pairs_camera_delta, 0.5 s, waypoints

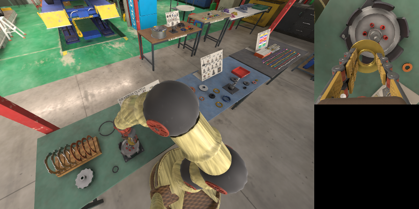R -187 257 780, 1 58 81, -97 -20 15, 37. Base. Camera 930, 0 -59 -81

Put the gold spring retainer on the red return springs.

position x=-33 y=+30 z=-2 rotation rx=-0.5 ry=-0.4 rz=+0.2 grip=-9 | base forward=+0 left=+0 turn_left=+0.0
